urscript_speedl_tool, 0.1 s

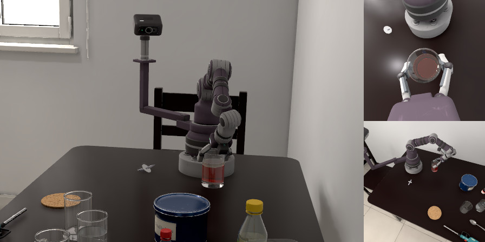R 97 426 1467, -15 71 69, 98 0 22, 59. Camera 526, 1 22 98, 100 -3 0

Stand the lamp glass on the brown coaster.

speedl(in_tool([0.019, -0.157, 0.010, 0.47, -0.01, -0.49]), a=5)
rq_move(119)
